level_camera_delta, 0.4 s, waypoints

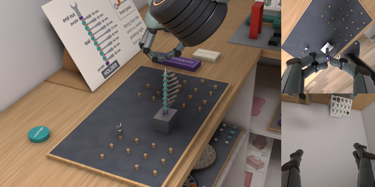R 876 -110 1089, 12 39 91, -99 -5 16, 126, tips 0 -75 146, 12 74 147, -12 74 147. L 36 512 986, -1 100 0, 98 1 22, 5, tips 0 12 129, 12 -11 130, -12 -7 130. Base. Camera 1537, -2 53 85, 100 5 0

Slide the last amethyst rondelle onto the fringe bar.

R500500500500500500500 L502503474500500499498t500499499i500501500m500500500 B500500500
